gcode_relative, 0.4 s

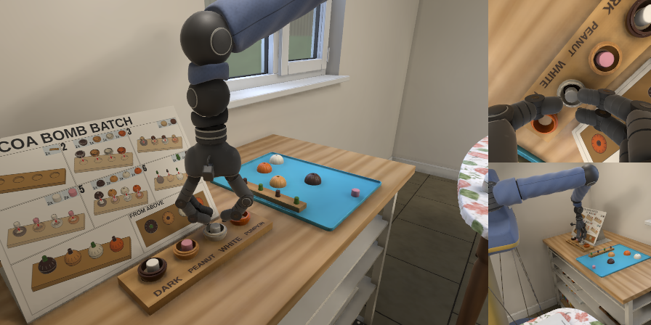R 667 174 59, 0 -1 -100, 64 77 0, 18, tips 0 -21 159, 15 19 160, -15 19 160. Base. Camera 173 450 415, 76 -54 -37, -58 -81 -1

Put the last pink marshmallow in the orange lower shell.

G91 G1 X-11.3 Y-84.5 Z17.6 A0.1 B-0.3 C1.8 S17.6
M100 (base) 0.0 -0.1 0.0
